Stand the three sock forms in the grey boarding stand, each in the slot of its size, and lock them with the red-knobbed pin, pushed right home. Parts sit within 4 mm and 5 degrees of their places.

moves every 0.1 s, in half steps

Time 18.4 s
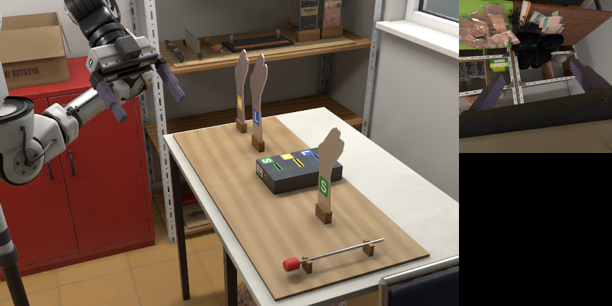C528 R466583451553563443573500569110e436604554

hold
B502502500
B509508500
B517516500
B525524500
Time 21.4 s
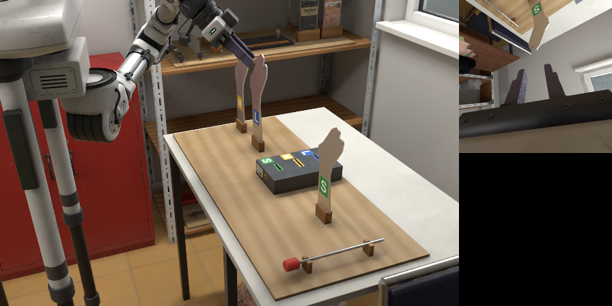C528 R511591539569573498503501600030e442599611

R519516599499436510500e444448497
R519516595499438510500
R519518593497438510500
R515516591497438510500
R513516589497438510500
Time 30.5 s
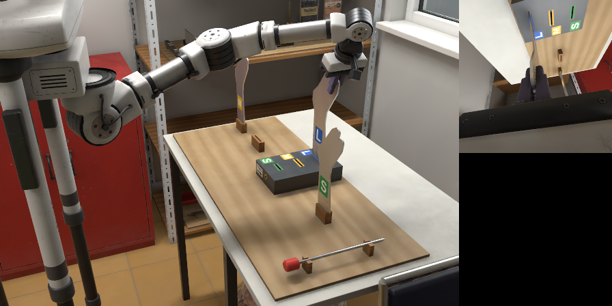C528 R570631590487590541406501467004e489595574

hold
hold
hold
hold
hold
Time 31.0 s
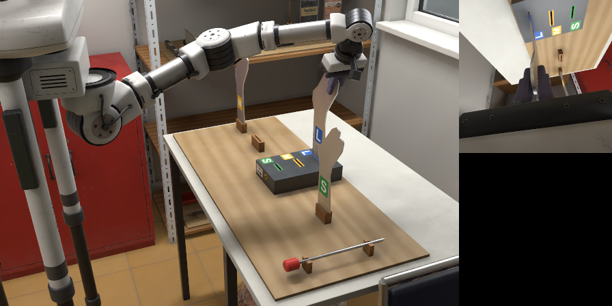C528 R570631590487590541406501467010e489595574

hold
R502490496
R503476490
R505462482
R509450478
R509442476
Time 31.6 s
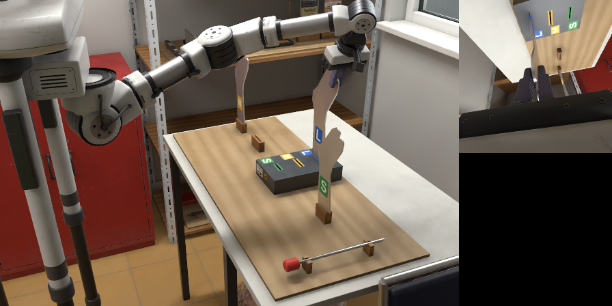C528 R571624587487590540406501467010e491592569

R507448472498500498520
R502472470497500486500
R496500468493500472500
R490518467490502459500e430502607
R486528461484504451500
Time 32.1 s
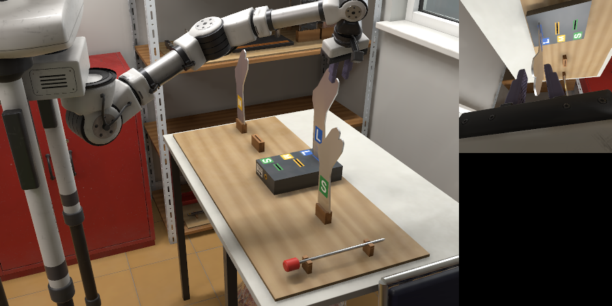C528 R571619579504593537407517467030e484588577

R482536453476508451500
R479540445468514452500
R475544439460518460500
R467550432451520475500
R464552430444518495500
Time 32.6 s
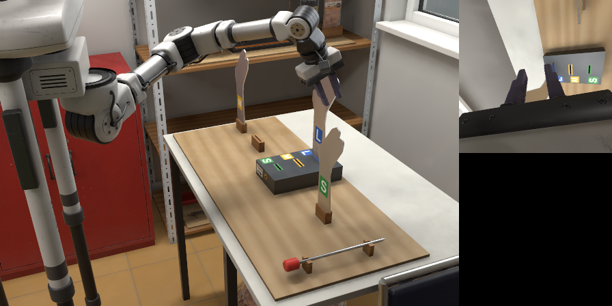C528 R565629564541591505414540468030e464602602

R463550434443516513500
R467546442447512523500
R472542453454508530500
R480536461465504528500
R489532471477502521500
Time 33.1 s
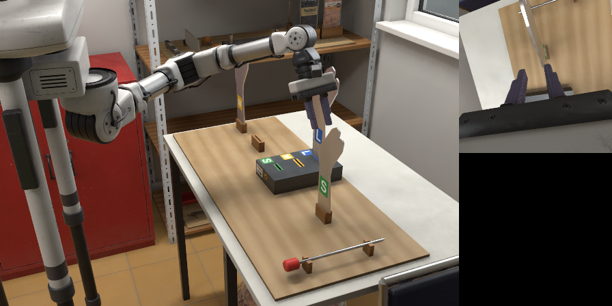C528 R557641550522590462407508465030e465619604

R495522482485502511500
R496510492
hold
hold
hold
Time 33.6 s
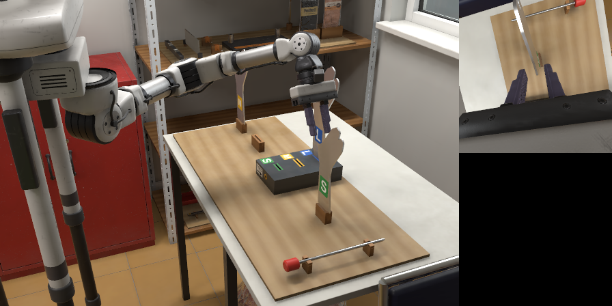C528 R556644548517588456406501466030e466622603

R504512494
R507526488502500500490
R509538480
R511546477
R509548474
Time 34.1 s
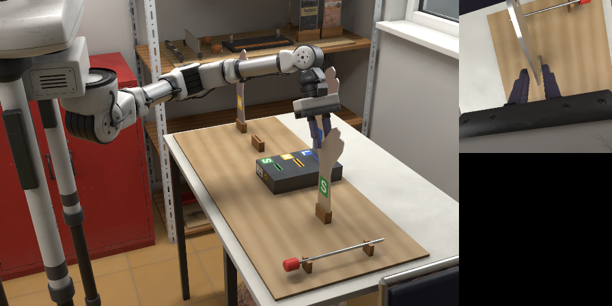C528 R558653543517589457406501466020e468625602

R507542478
R505532482
R505526486
R502514492
hold
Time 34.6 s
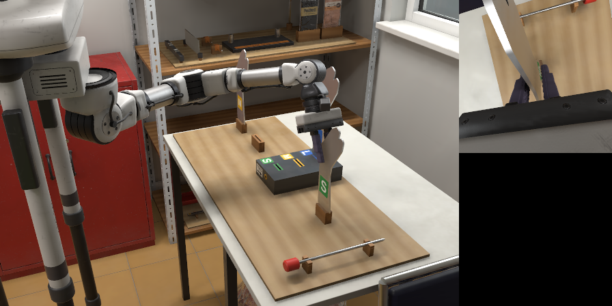C528 R560660540517589457406501466020e469629600

hold
R500500500500500500480
hold
hold
hold
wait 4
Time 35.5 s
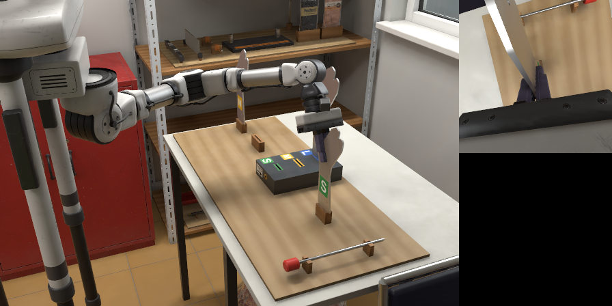C528 R560660540517589457406501466004e469629600

R500482502
R500462502
R500446500
R498442504
R487446525
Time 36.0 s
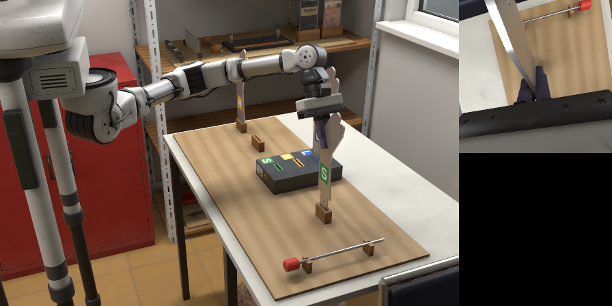C528 R559649540517589457406501466004e470624600

R473456553
R460470578
R451482594
R447490599
R445492601
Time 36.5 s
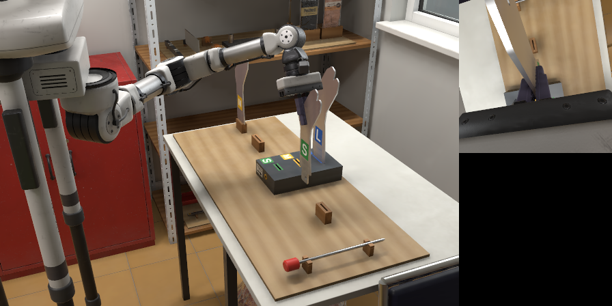C528 R547643563517589457406502466004e457622608

R447494601
R447498599
R449504592e447518517
R456508582e453516514
R469514558
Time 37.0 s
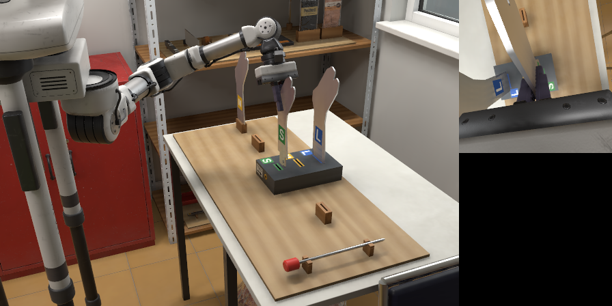C528 R534644588517589457406502466004e441625614

R482516537
R493510516
hold
hold
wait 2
R500498500498500500500
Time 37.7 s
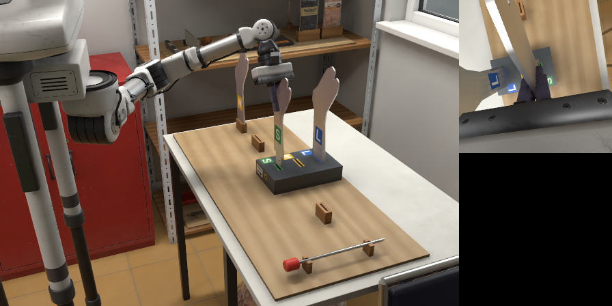C528 R533646591517589457406501466004e439627615

R498498498
hold
hold
hold
R500502502
R500506502
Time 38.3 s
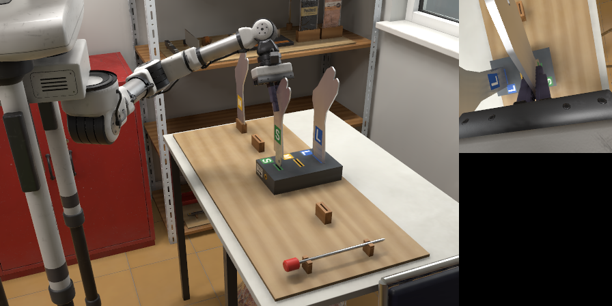C528 R533646591517588457406501466004e438627615

R500508502
R500508502
R500510502
R500510500
R498510500
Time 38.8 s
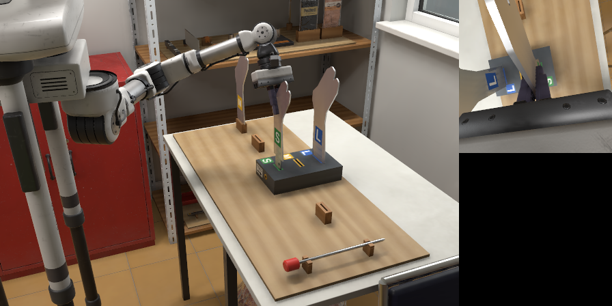C528 R533648591517588457406501466004e438628615

R498510500
R500510500
R500510500
R500510500
R500508502
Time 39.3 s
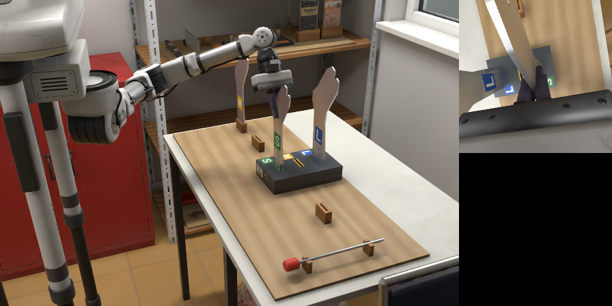C528 R533651591517588457406501466004e437630615

R500508502
R498510500
R498510500
R500510500
R500510500
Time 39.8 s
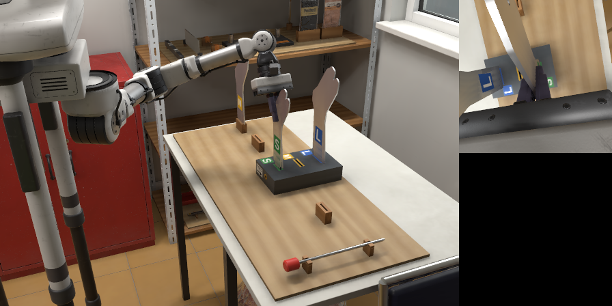C528 R533654592517588457406501466004e437632615

R500510500
R500508500
R500508500
R500508500
hold
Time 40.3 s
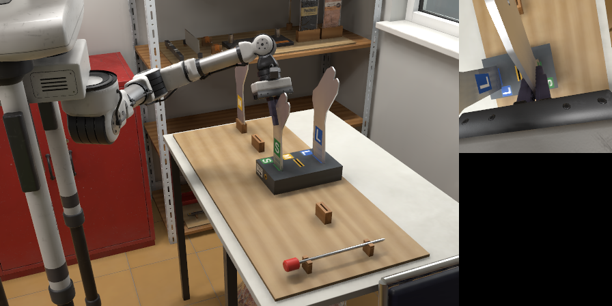C528 R533657591517588457406501466004e437633615

hold
R500502500500500500510
R500502500500500500506
hold
hold
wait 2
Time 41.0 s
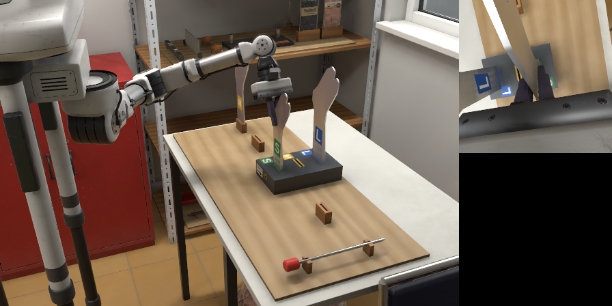C528 R533657592517589457406501466010e436633615

hold
hold
R498490506
R495476512
R493462518
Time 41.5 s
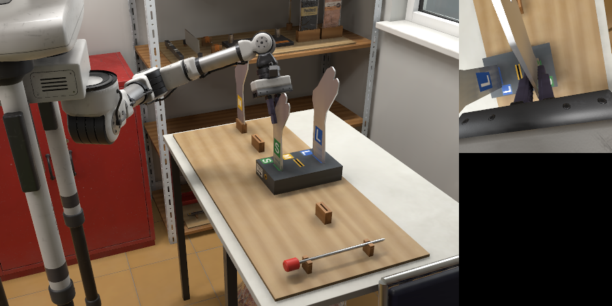C528 R532655593517589457406501466010e436632615

R491452524
R489446527
R488446531504500498520
R490456544516500495500
R491464562531498488500
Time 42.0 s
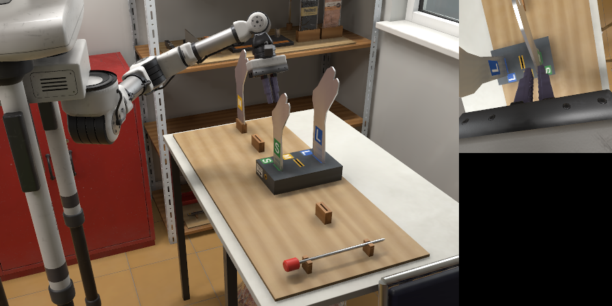C528 R529642601519590461406505466010e435623616

R490470576545498482500
R488472585557496481500
R485472593561492485500
R483470599561488489500
R478466609558484499500
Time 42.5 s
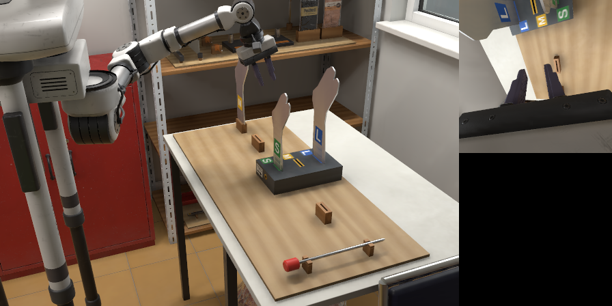C528 R526634624533594510411534471030e423613617

R472462619556482511500
R466464622543482528500
R460468620528482541500
R462476610516488549500
R465484596505492550500
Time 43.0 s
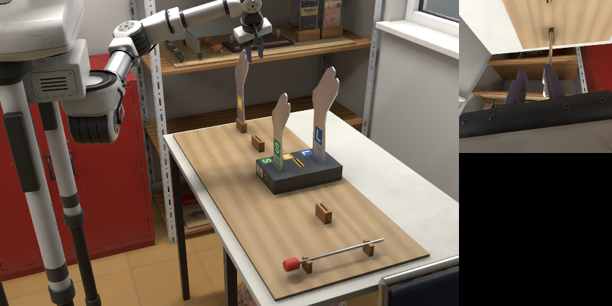C528 R517625656504589544407520469030e429597613

R472498571498496538500
R480508545497498524500
R489510523
hold
hold
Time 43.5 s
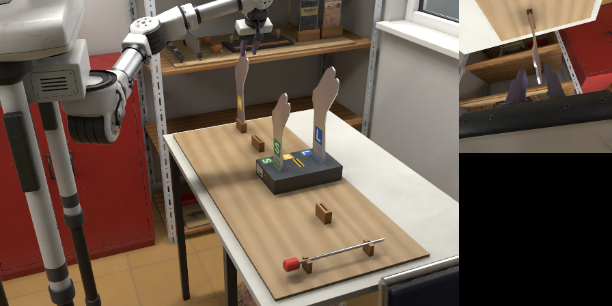C528 R513625667486589543406501467030e439595610

hold
hold
hold
R498512506
R495524512500500500490
R493538518
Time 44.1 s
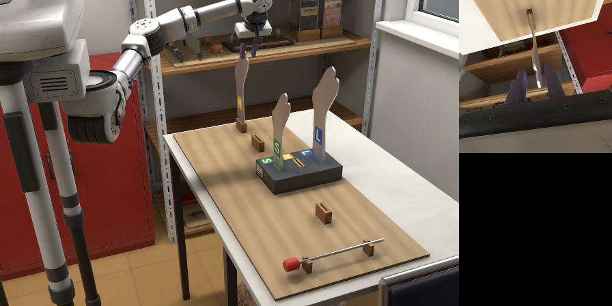C528 R512629669486589543406501467030e439596611

R491546522e491530512
R491546522
R493542520
R495532516
R493526512
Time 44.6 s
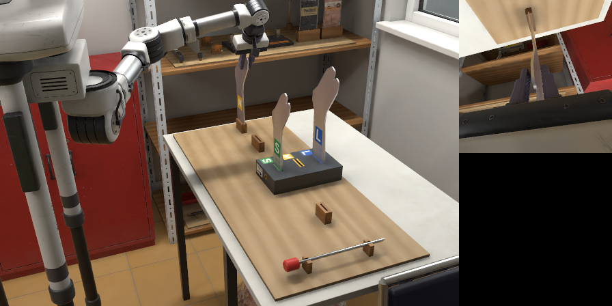C528 R510639674485589544406501467020e437602613

R498514506
hold
hold
R500500500500500500480
hold
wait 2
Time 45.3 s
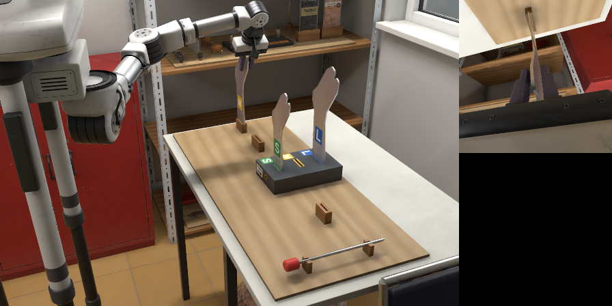C528 R510641675486589544406501467013e437603613

hold
hold
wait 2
R500484500
R500466500
R500450500
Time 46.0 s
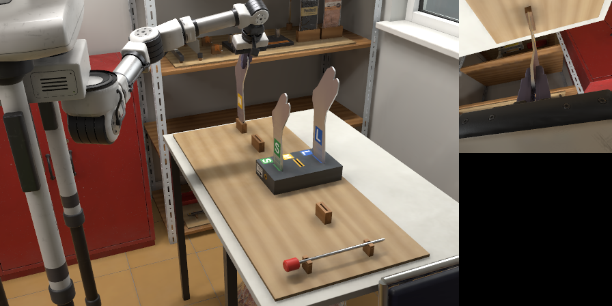C528 R510638675485589543406501467004e437602613

R500444496
R509448480502500500500
R520456461
R533470436
R542480416
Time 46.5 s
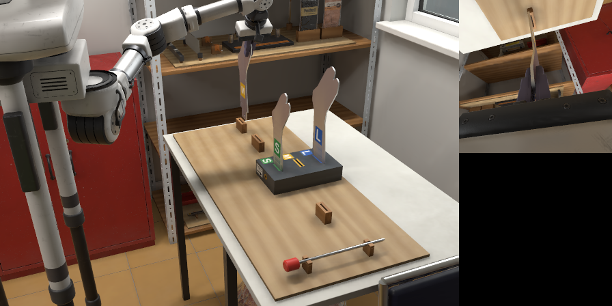C528 R514626667486589544406501467004e440595610

R547486406
R547490404
R547492404e533500490
R547494404e537498486
R549496404e541496482
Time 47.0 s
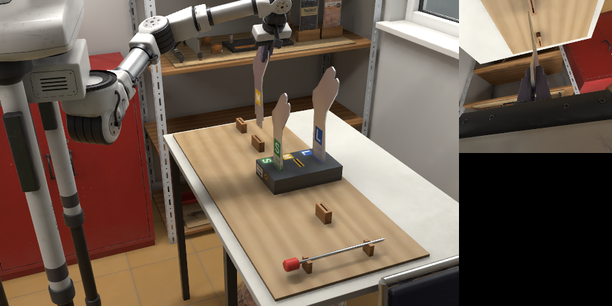C528 R526624641486589544406501467004e447593607

R547496404e541482476
R547496404e542474470
R547496406e546480468
R549498406502500500500
R549500404
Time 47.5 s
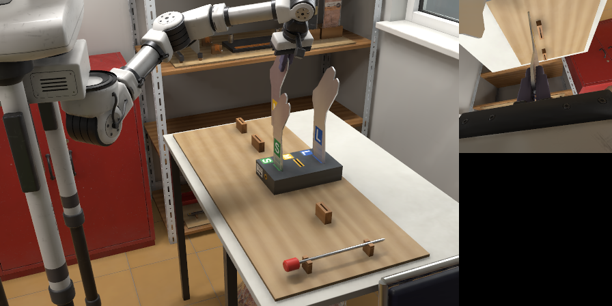C528 R539623615485589544406501466004e459589599

R547500404
R545502406
R542504414
R538508428
R527512447
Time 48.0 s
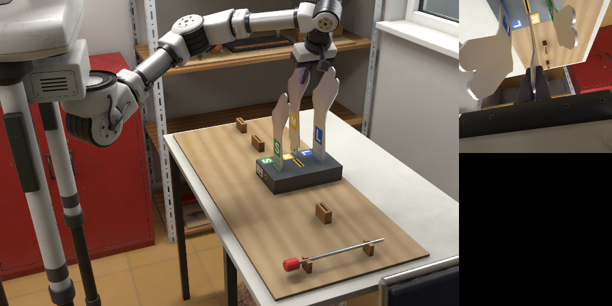C528 R551624591485589544406501466004e473590589

R516512467e517498483
R507508484e507494490
Re502494496
hold
hold
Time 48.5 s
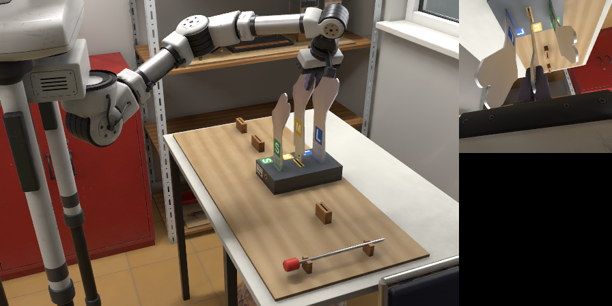C528 R553626587486589544406501467004e476589587

hold
R500502498
R500506496
R500508496
R500510496
R500510498
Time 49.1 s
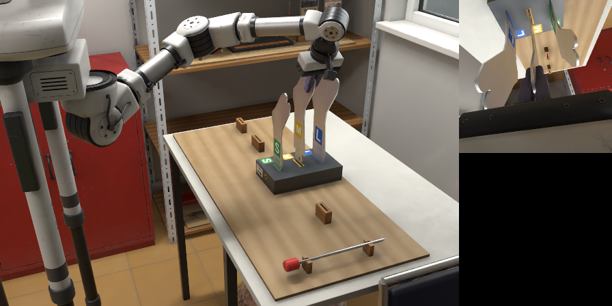C528 R553628586486589544406501467004e476590587

R500510500
R500508500
R500508500
R500510500
R498510500
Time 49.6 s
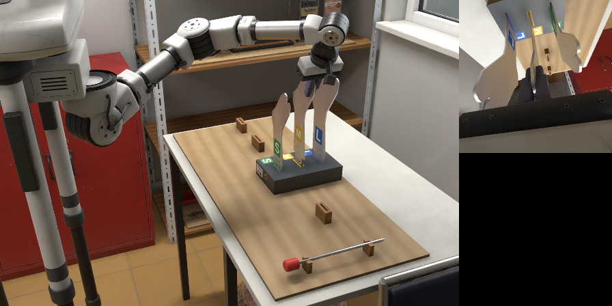C528 R553631586486589544406501467004e476591587

R498508500
R500508500
R500510500
R500510500
R500510500
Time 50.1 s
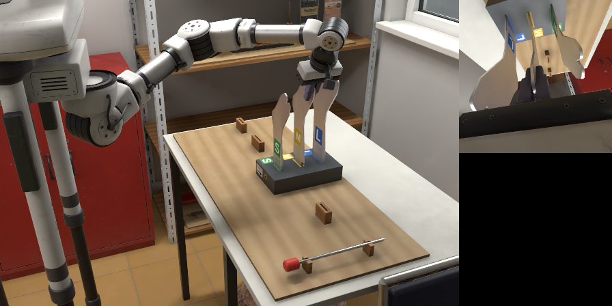C528 R553634586486589544406501467004e476593588

R500508500
R500508500
R500510500
R500510500
R498508498e498494498
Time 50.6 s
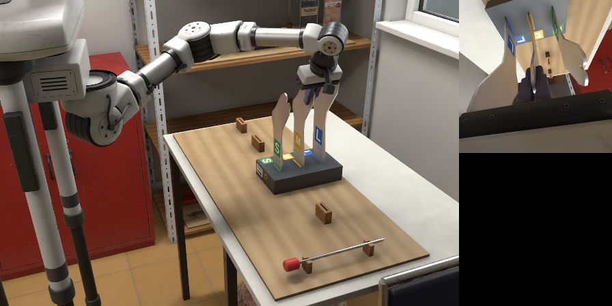C528 R553637586486589544406501467004e476594589

R498504498e498488496
Re500494498
R500500500
hold
R500502500500500500510
R500502500500500500506
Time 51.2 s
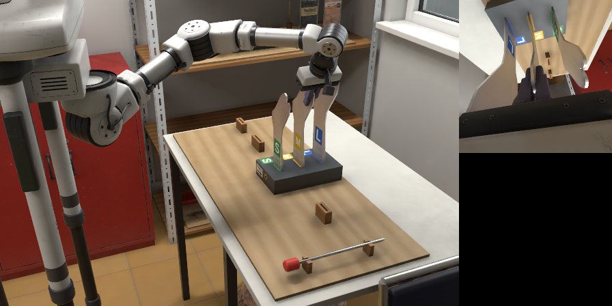C528 R553638586486589544406501466004e476593589

hold
hold
R500500500
hold
hold
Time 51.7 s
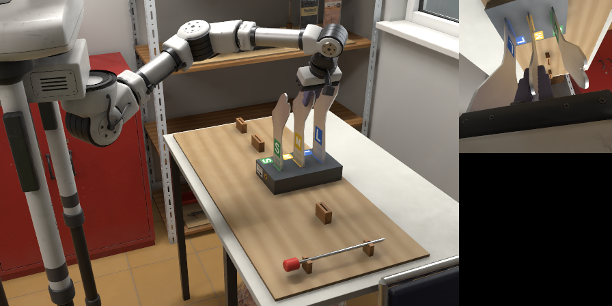C528 R553638586486589544406501466010e476593589

hold
hold
hold
R502490496
R505478490
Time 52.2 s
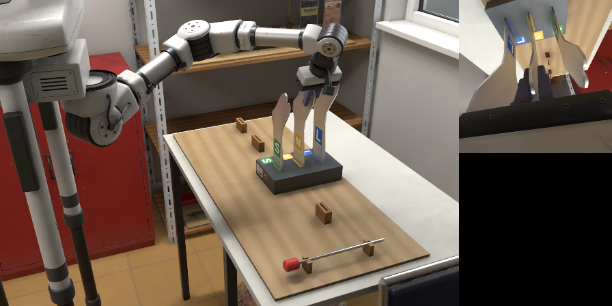C528 R553637585486589544406501466010e476593588

R507462480
R507452476
R509444472
R512450471502502500540
R512482453502510500540
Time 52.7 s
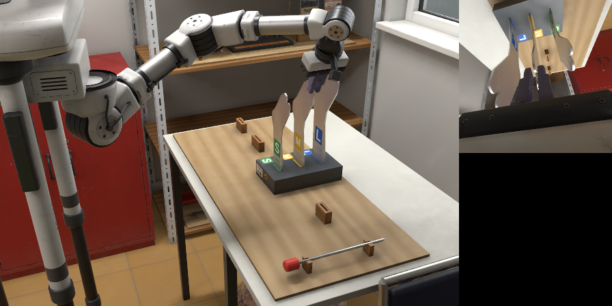C528 R555625579486589544406501467010e479587582

R515522435500522500540
R520548419500536502534
R520562413502546502500
R521568409502554500500
R521568411502558500500
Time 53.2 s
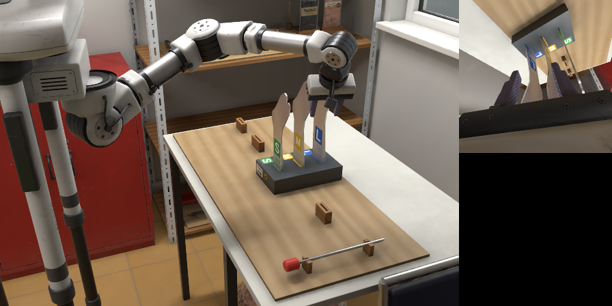C528 R560637558501588548400501501052e483591579

R521566411500560500500
R521566411500560498500
R520566413500560498500
R520566413502560500500
R519568411502560500500e521538489
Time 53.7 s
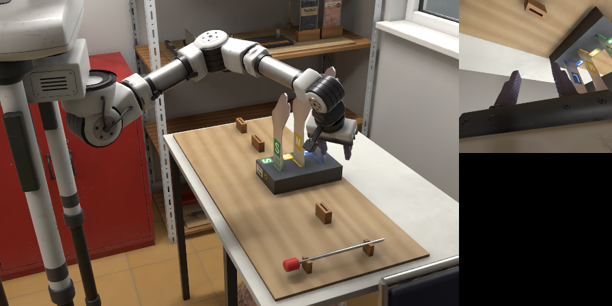C528 R565655534527587541416500555052e488597576

R519570409500560498500
R519572407500558498500
R517572409500556498500
R514568417500550498500
R512562427498540498500
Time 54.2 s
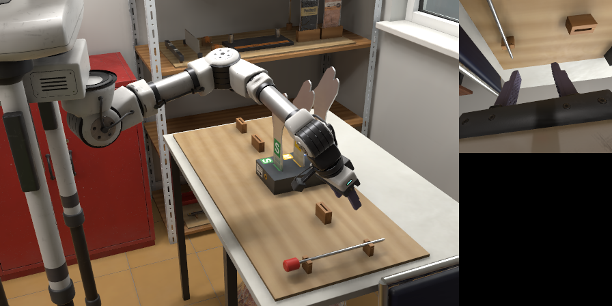C528 R570674509546586523455500589052e494608571

R509550446498526498500
R506538466500514500500
R503520486
R502506496
hold
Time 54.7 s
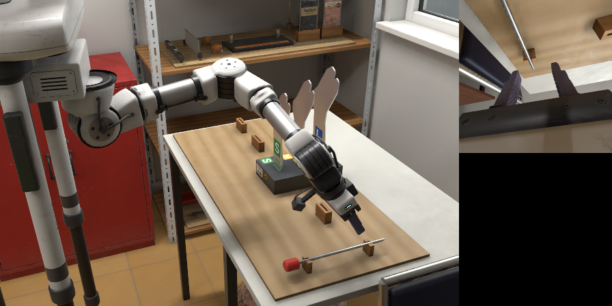C528 R571682501549586517467500594052e497613567

hold
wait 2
B496499500
B487496500
B473493500
B460490499
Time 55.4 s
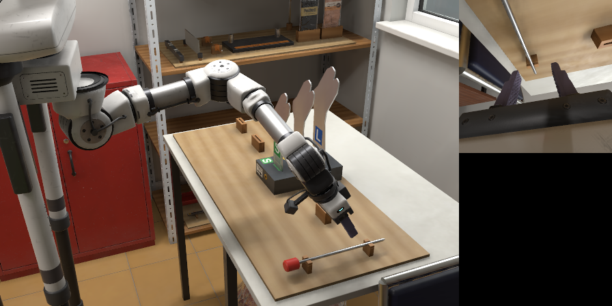C528 R564683498548586517467501594052e492613565

B450488499
B443486500
B441485500
B442485499
B447487499
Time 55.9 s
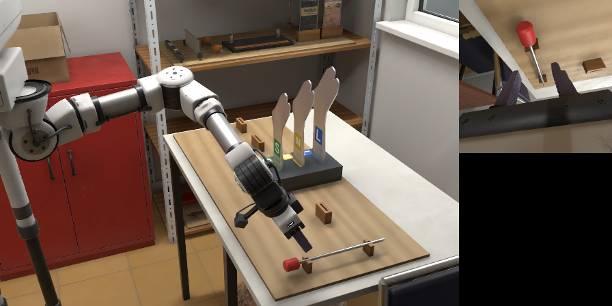C528 R535682484549586517467501594052e464613552

B456489500
B468492500
B482496500
hold
hold
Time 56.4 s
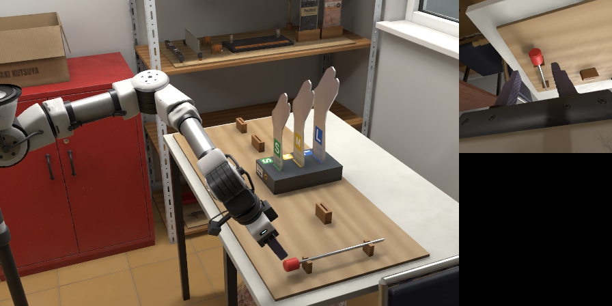C528 R524682480549586517467501594052e450613545

hold
hold
hold
hold
R500500500
hold
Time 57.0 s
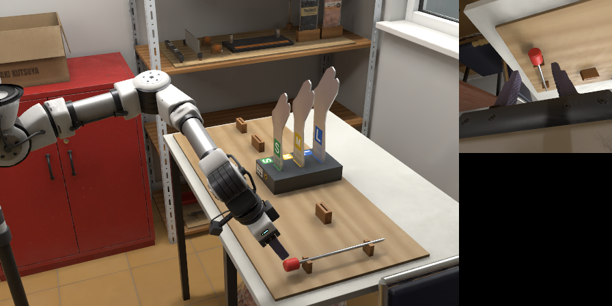C528 R524682480549586517467501594052e450613546

hold
hold
R506514502
R514530505500500498490
R522546509
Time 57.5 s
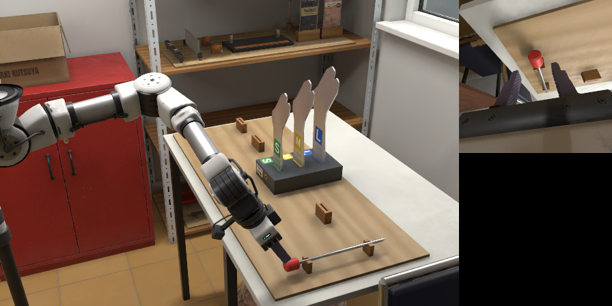C528 R526686480549585517467501594052e451614545

R526552509500498498500
R525552511
R526548509
R522538509
R516530505
